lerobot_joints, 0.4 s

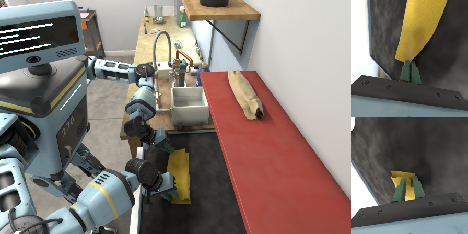R joints 103 51 -98 108 -119 63 -34, 550 -240 21, 48 7 -87, -86 -14 -49, 20. L joints 100 6 -99 97 42 -90 14, 519 -26 25, 66 10 -75, -74 -11 -67, 2. Torso joints 485. Base. Camera 590 -599 746, -6 74 -67, 100 9 0
{"right_j1.pos": 103.2, "right_j2.pos": 51.5, "right_j3.pos": -98.5, "right_j4.pos": 108.3, "right_j5.pos": -118.9, "right_j6.pos": 62.7, "right_j7.pos": -34.0, "right_grip.pos": 18, "left_j1.pos": 99.8, "left_j2.pos": 6.1, "left_j3.pos": -98.8, "left_j4.pos": 97.1, "left_j5.pos": 42.4, "left_j6.pos": -90.3, "left_j7.pos": 13.8, "left_grip.pos": 2, "t1.pos": 484.5, "forward.pos": 0.0, "left.pos": 0.0, "turn_left.pos": 0.0}

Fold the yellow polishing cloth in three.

{"right_j1.pos": 103.2, "right_j2.pos": 52.0, "right_j3.pos": -98.3, "right_j4.pos": 109.3, "right_j5.pos": -119.5, "right_j6.pos": 62.7, "right_j7.pos": -33.4, "right_grip.pos": 33, "left_j1.pos": 99.9, "left_j2.pos": 6.1, "left_j3.pos": -98.8, "left_j4.pos": 97.1, "left_j5.pos": 42.5, "left_j6.pos": -90.3, "left_j7.pos": 13.7, "left_grip.pos": 0, "t1.pos": 484.4, "forward.pos": 0.0, "left.pos": 0.0, "turn_left.pos": 0.0}
